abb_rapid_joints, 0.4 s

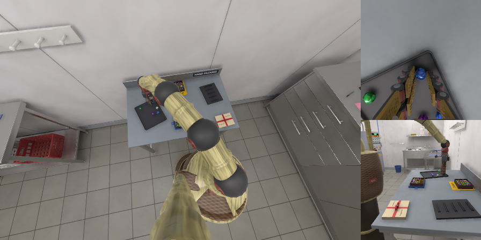R joints -51 60 23 49 0 48 31, 506 590 31, -1 -1 -100, 35 -94 1, 23. Torso joints 414. Base. Camera 33 215 998, 35 8 -93, 24 -97 0
MoveAbsJ [-51.1,59.8,23.4,49.3,-0.1,47.9,30.7], vmax, fine, tool0;
g_MoveTo 23.3;
Set_torso [414.0];
Set_base [0.0,0.0,0.0];

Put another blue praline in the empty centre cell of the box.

MoveAbsJ [-51.2,58.0,23.8,50.5,-0.5,47.7,31.0], vmax, fine, tool0;
g_MoveTo 20.0;
